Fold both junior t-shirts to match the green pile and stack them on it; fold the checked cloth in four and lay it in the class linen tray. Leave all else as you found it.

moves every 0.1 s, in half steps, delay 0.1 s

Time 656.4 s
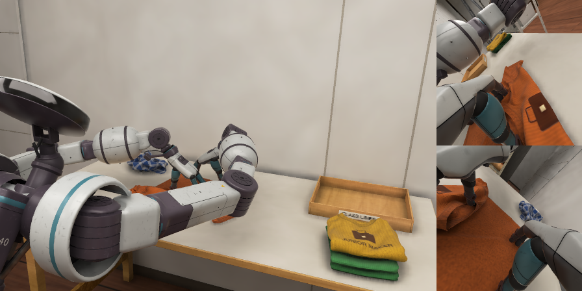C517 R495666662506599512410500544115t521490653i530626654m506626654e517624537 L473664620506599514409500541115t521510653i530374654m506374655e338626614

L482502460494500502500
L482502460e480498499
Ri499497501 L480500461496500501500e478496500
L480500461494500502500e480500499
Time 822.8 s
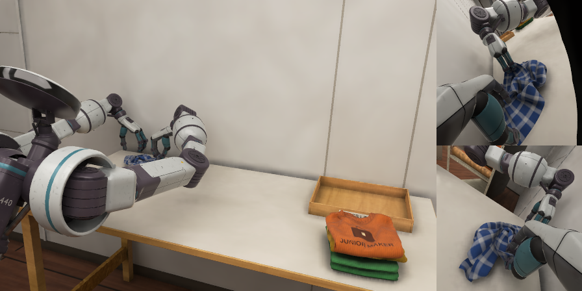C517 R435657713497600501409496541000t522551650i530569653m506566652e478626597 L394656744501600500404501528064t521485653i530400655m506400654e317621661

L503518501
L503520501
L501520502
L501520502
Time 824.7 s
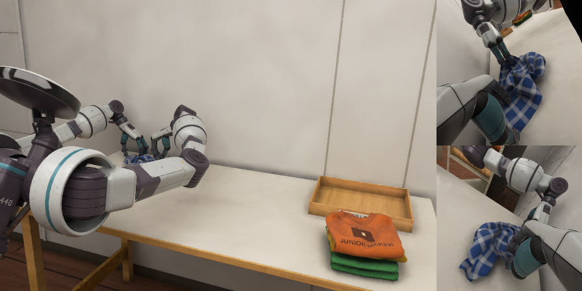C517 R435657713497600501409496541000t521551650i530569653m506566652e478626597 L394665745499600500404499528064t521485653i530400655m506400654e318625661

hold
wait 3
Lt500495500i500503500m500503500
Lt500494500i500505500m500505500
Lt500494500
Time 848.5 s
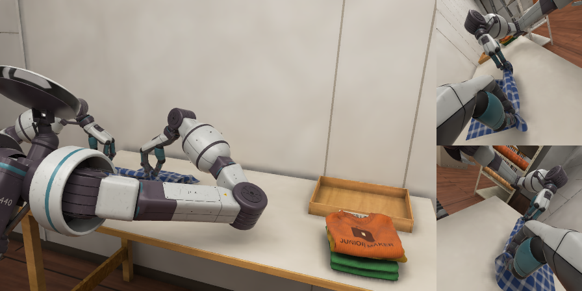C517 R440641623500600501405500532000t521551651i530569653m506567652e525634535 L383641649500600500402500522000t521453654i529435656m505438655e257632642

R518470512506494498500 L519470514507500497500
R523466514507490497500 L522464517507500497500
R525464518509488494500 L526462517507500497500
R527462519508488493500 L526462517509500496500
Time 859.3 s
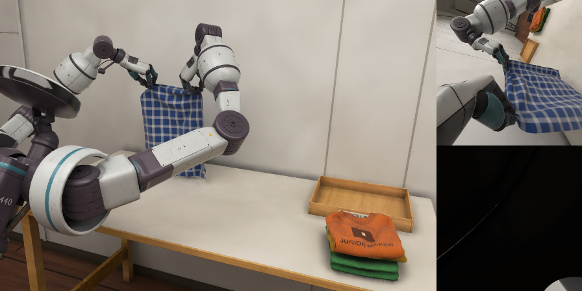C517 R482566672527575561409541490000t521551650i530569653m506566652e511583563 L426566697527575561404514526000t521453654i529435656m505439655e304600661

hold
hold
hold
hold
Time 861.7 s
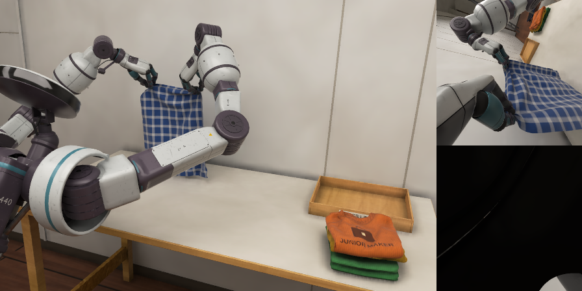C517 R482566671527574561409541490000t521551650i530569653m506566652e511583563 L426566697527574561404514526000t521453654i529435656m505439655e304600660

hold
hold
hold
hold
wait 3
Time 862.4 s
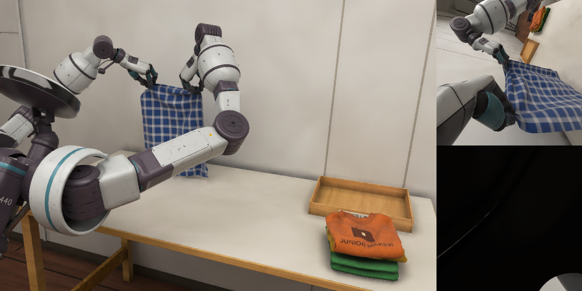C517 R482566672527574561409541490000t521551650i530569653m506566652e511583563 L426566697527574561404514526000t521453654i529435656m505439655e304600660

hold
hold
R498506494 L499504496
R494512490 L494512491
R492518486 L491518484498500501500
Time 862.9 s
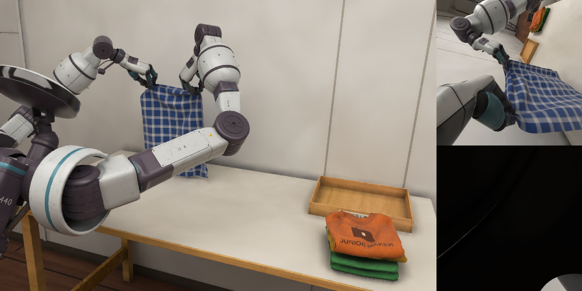C517 R482567671527574561409541490000t521551650i530569653m506566652e511583563 L425567697527574561404514526000t521453654i529435656m505439655e303600660

R490522480498500501500 L487522479
R489528472497500499500 L485528474498502501500
R485530467496498500500 L484530470496502501500
R481530464 L481530464494500502500
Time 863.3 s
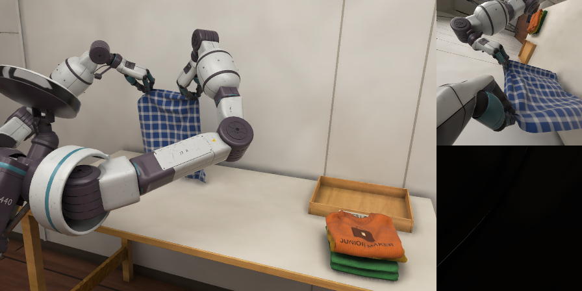C517 R480572666528575560410542490000t521551650i530569653m506566652e514587560 L423572691528575560405514527000t521453654i529435656m505439655e299604660

R482526460494500500500e517514474 L480528461494500502500
R480524456492498501500e516510474 L480524456494500502500e473510496
R480524456493498503500 L478522457493500503500
R479524459493498503500 L479522459493500503500
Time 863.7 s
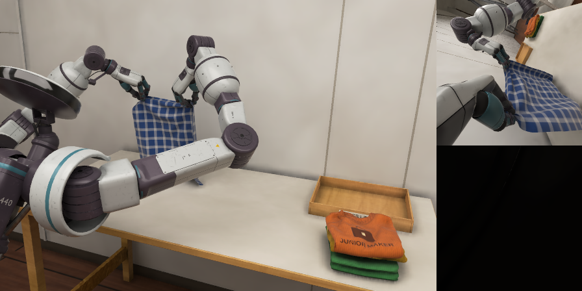C517 R475578657527577558410541487000t521551650i530569653m506566652e518591555 L418578682526577557404513526000t521453654i529435656m505439655e294607659

R482528460491498504500 L482530460493500503500
R483530464491498504500 L483532464493500503500
R482532466493498503500 L482532466493500505500
R484534465493500503500 L482532466493500505500
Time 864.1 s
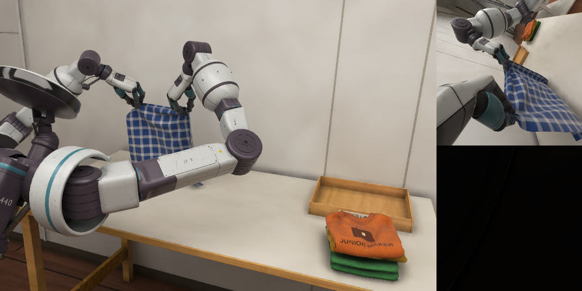C517 R471584648524581554409538484000t521551650i530569653m506566652e521595550 L414584674525581554404513525000t521453654i529435656m505439655e289610658

R484534465493500503500e514518475 L483534464493500503500
R484536465491498504500e512516476 L484536465491500504500e478512494
R485538467491498504500 L485538467491500504500e475510493
R485538467493500503500 L485538467493500503500
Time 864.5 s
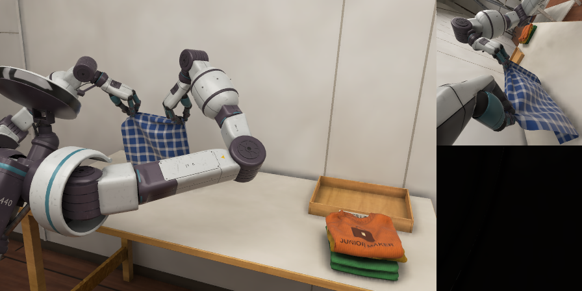C517 R468592640523584549408536482000t521551650i530569653m506566652e524599546 L411592666523584549404512524000t521453654i529435656m505439655e284613657

R485540467493500503500 L485540467493500503500
R485538467491500506500 L485536467491502504500
R485538467491498506500 L485538467491502506500
R485538469491498504500 L485540469491500506500
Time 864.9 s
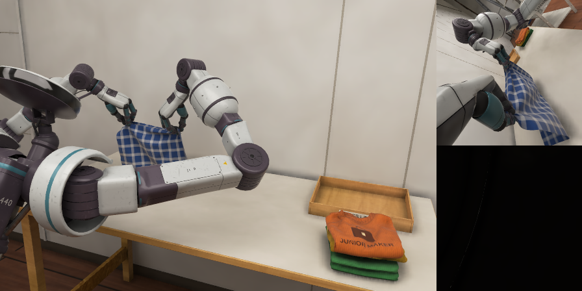C517 R464601632520587545407532480000t521551650i530569653m506566652e526603541 L407600658521587544404511524000t521453654i529435656m505439655e280616655

R487538468491500504500e508514477 L485538469491500504500
R485540469491500504500 L484538470491500504500
R485540469491500504500 L484538470491500504500
R485540469491500506500 L485540469491500506500
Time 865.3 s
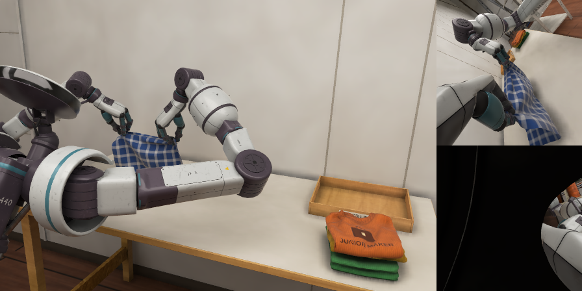C517 R461609625518590539407529478000t521551650i530569653m506566652e528607536 L404609651518590539403510523000t521453654i529435656m505439655e276620653

R485538469491500506500 L485540469491500506500
R487538468489500504500 L485538469491500504500
R487538467489500504500 L485538467489500504500
R485536469490502506500e507514475 L485536469489500504500
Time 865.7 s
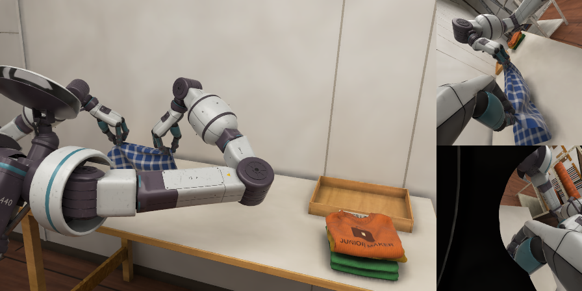C517 R458618618515593533406524476000t521551650i530569653m506566652e529612532 L400618644515593533403508523000t521453654i529435656m505439655e272623651

R486534471490502506500e506510478 L488534470489500504500e486508493
R490530474491500506500 L490530474490500506500
R489524478491500506500 L489524478493500505500
R493518483493502503500 L491520484494500502500
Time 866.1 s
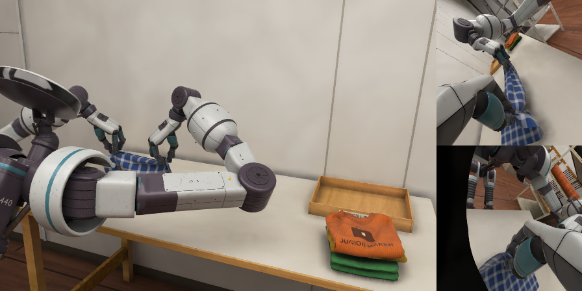C517 R455625611512596527405519475000t521551650i530569653m506566652e530614527 L398625637512596526403506522000t521453654i529435656m505439655e269626650

R496514489 L494512490494500502500
R498508494498500501500 L498506494
R499502498
hold
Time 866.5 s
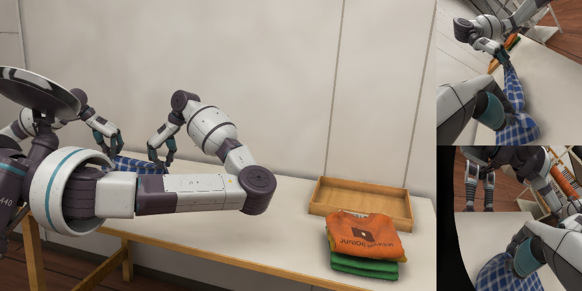C517 R454627609511596524405517475000t521551650i530569653m506566652e530616526 L397627635511597523403506522000t521453654i529435656m505439655e268627649

hold
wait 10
B497500500
B486499500
B470499500
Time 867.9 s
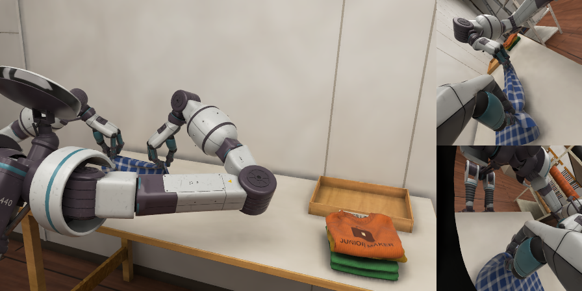C517 R454628609511597524405517475000t521551650i530569653m506566652e530616526 L397627635511597523403506522000t521453654i529435656m505439655e268627649

B456498499
B448498499
B446498499
B450498499
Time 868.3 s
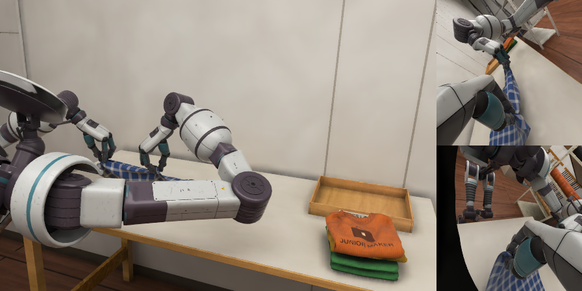C517 R447627593511597524405517476000t521551650i530569653m506566652e524616510 L390627619511597523403506522000t521453654i529435656m505439655e262627633

B460498500
B475498500
hold
L503506507
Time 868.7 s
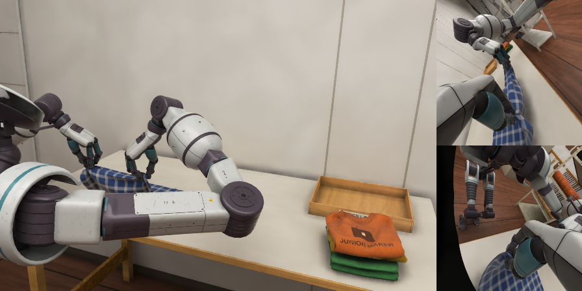C517 R440627575511596524405517476000t521551650i530569653m506566652e517616493 L383627602511596524403506522000t521453654i529435656m505439655e255627617

hold
hold
hold
hold
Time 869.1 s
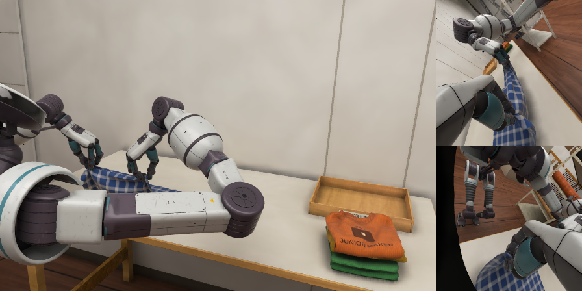C517 R441628577511597524404517476000t521551650i530569653m506566652e517616493 L384628603511597523403506522000t521453654i529435656m505439655e255627617

hold
hold
hold
hold
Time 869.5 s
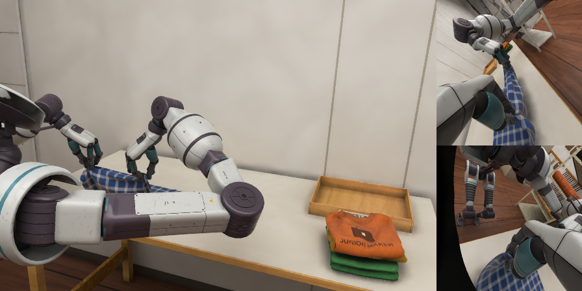C517 R441627577511596524404517476000t521551650i530569653m506566652e517616493 L384627603511597523403506522000t521453654i529435656m505439655e255627617

hold
hold
hold
R502500506 L503500507
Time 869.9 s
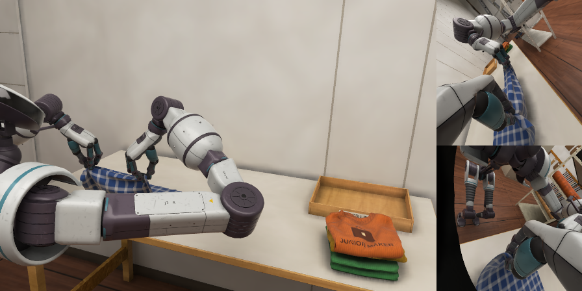C517 R441627577511596524404517476000t521551650i530569653m506566652e517616493 L384627603511597523403506522000t521453654i529435656m505439655e255627617

R504500509498502501500 L508500514498500501500
R509500516497506503500 L512500523498502501500
R512500523497506503500 L515500531499502503500
R514500529497508503500 L519500536497502503500
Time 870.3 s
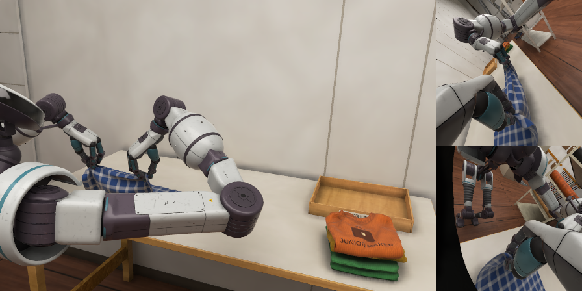C517 R442627579510597522404515478000t521551650i530569653m506566652e517616494 L386627606511597522403505523000t521453654i529435656m505439655e257627618

R515498531497508503500 L521498541497502503500
R518498534497508503500 L522498543497502503500
R519500536499508503500 L522500543496502501500
R519502536499508503500e495498515 L521502541498504501500
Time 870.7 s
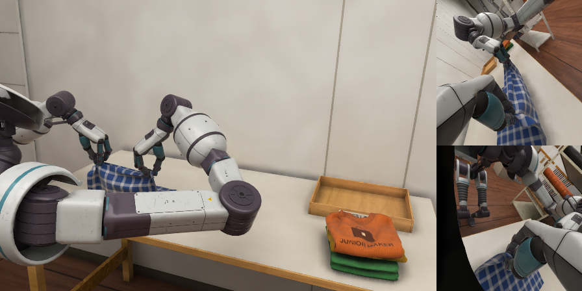C517 R446627586509598519402512483000t521551650i530569653m506566652e516617498 L390627615508598519403503525000t521453654i529435656m505439655e262628620

R519504537497508503500e497498514 L521504541498502501500
R523506540497508503500e495500519 L523506542499502503500
R523512542499506503500e494504517 L523512542497502503500
R523514542499506503500 L522512543498502501500
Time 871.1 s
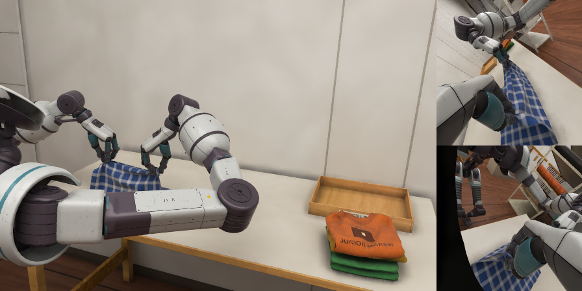C517 R450628595507598516401509489000t521551650i530569653m506566652e515617502 L395628624507598517404503527000t521453654i529435656m505439655e268629622

R523516540498508501500 L520514539498502501500
R522516539498508501500 L519516537498502501500
R522516539499508503500 L521518537498502501500
R519520537499506503500 L521522537499502503500e519502505
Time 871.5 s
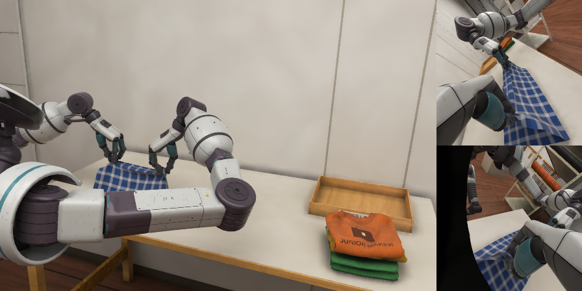C517 R455632603506599514400507494000t521551650i530569653m506566652e513618506 L399632633507599514404503528000t521453654i529435656m505439655e273630623

R520524535498506501500 L519524537497502503500
R520526533498508501500 L519526536496502501500
R518530534499508503500 L517530532498502501500
R517534532499508503500e494506513 L517532532498502501500
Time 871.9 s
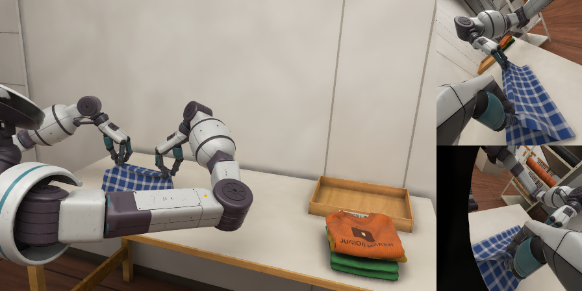C517 R459637611505599511400505499000t521551650i530569653m506566652e511621510 L403637641505599511405502530000t521453654i529435656m505439655e278632624

R516534530498508501500 L516534530498502501500
R516532528498508501500 L516536528499502503500
R513534527498506501500 L513536527499502503500
R512536525498506501500 L512536525496502501500
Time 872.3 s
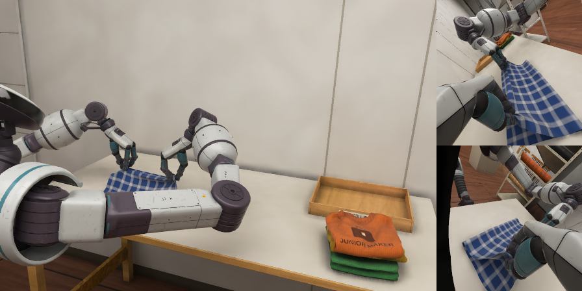C517 R463645618504599509400504505000t521551650i530569653m506566652e510623513 L407645647504599509405501532000t521453654i529435656m505439655e283635624

R513538521499508503500 L513536523
R511536517499508503500 L510534520498502501500
R509532516498506501500 L508532514
R504524511 L506524510498500501500
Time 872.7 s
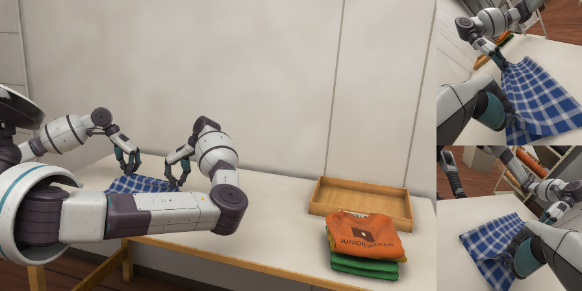C517 R465653622503600507401502510000t521551650i530569653m506566652e509627515 L409653652503600507406501533000t521453654i529435656m505439655e286638624

R503516507500502500500 L503516507
R501508504 L501508504
hold
hold
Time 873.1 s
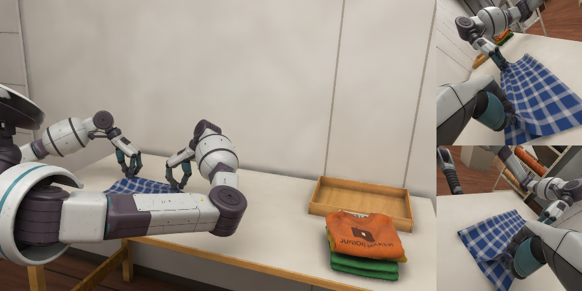C517 R466656623503600507401502511000t521551650i530569653m506566652e508628516 L410656653503600506406501533000t521453654i529435656m505439655e287640624

hold
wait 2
R503504501498504501500 L503504503501502502500e503492503
R503510503498508501500e503498497 L506510509499504503500
R503516503498510501500e502500495 L509514511498504501500
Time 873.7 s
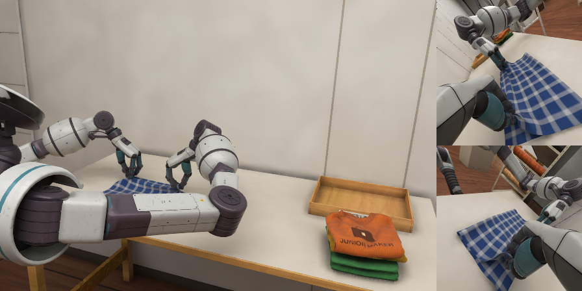C517 R466657624503600506401502513000t521551650i530569653m506566652e508628516 L410657653502600506406500534000t521453654i529435656m505439655e287639624

R504516505499510503500e502504495 L509518511498504501500
R504516505499510503500 L507516512498504501500
R503518503496510501500 L507516512497504503500
R503516503498510501500 L506514510499504503500
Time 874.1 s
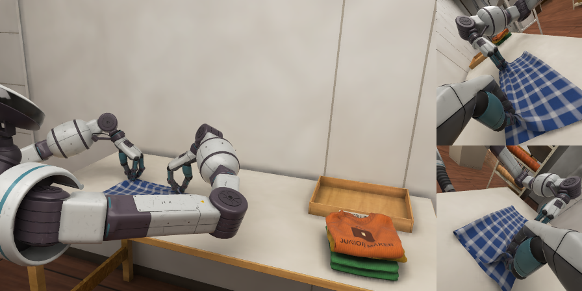C517 R467660624502600504402501521000t521551650i530569653m506566652e508629514 L412660656502600504407500537000t521453654i529435656m505439655e291640624

R503512503499508503500 L506514509498504501500
R503506501 L502508506
hold
hold
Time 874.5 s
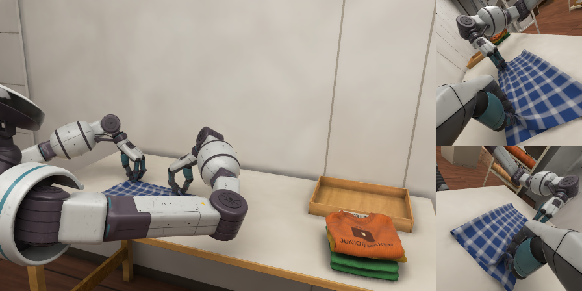C517 R467662625501600503403500525000t521551650i530569653m506566652e508630514 L413663658501600503408500539000t521453654i529435656m505439655e293640625

hold
R504500499500502500500t502509497i500493498m500501500 L499500503t502479492i500515494m501503497
R506500498t501494501i500505501m500511502 L497500503t501497497i500495500m500489500
R506500498500502500500t500478502i500519501m500521502 L495500504t500517499i500481500m500476500
R506500498498502501500t500472502i500523501m500517501 L494500502498502501500t500525500i499473499m500473500
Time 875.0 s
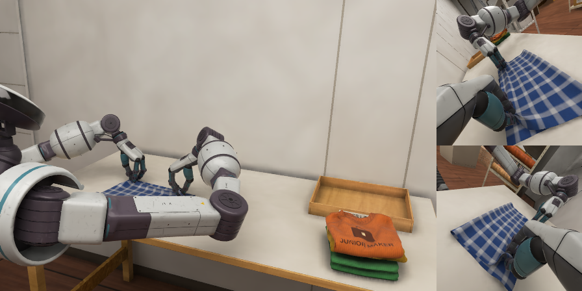C517 R468662625501600503403500526000t521550651i530569653m506569653e509630513 L412662658501600503408500539000t521452653i531434656m506436654e293640625

R506500498498502501500t500477502i500519501m500517501 L494500502t500526501i500476499
R506500498 L495500504t500513500i500487499m500489500
R507500497500504500500 L493500505t500504500
R506500498t500499500 L493500505499502503500
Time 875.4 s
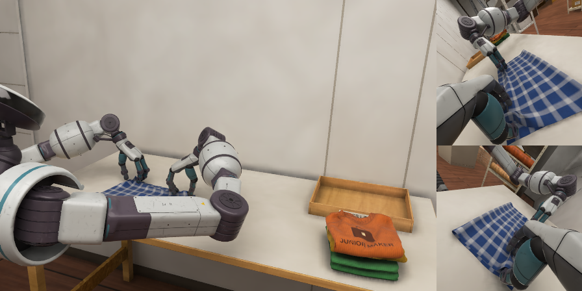C517 R469662624501600502404500527048t521524653i530592655m506591654e509630513 L411662658501600502408500539048t521477653i530407655m506409654e293640625

R506500498498502501500 L495500504
R506500500498502501500 L497500503
R506500500 L495500504
R506500498500502500500 L494500502
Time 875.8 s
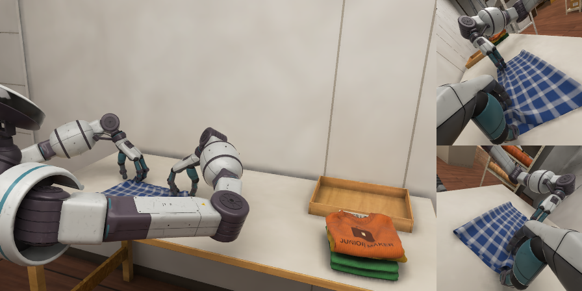C517 R470662624500600501404500529050t521522653i530593655m506593655e509630512 L410662659500600502408499540050t521478653i530406655m506407654e293640625

R506500498 L494500502498502501500
R506500498498502501500 L495500504
R506500498498504501500 L495500504
R506500498 L495500504
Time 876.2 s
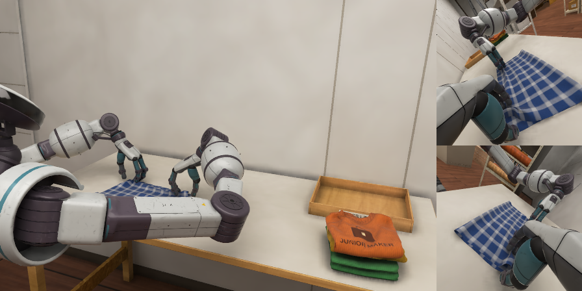C517 R471662623500600501405500530050t521522653i530593655m506593655e510630511 L409662660500600501409499541050t521478653i530406655m506407654e293640625

R504500499
hold
hold
R510492498500504500500 L491494506498500501500
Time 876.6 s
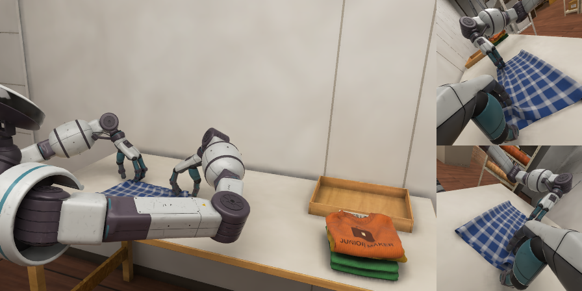C517 R472662623500600500405500532050t521522653i530593655m506593655e510630511 L408662660500600501409499541050t521478653i530406655m506407654e293640625

R517484495498506501500 L482486509497502499500
R517476493500506500500 L482476509
R511472496500506500500 L485472506
R509468496e505480496 L489470504
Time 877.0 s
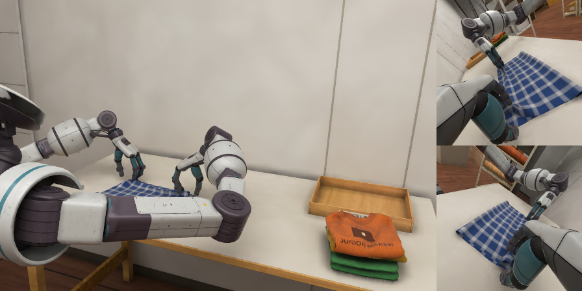C517 R475659622500600500406500535050t521522653i530593655m506593655e511629509 L405660662500600500409500542050t521478653i530406655m506407654e291639625

R507468497500504500500 L491468504
R506464498 L492464501
R504464499 L493462499e498476505
R502464499 L493464499
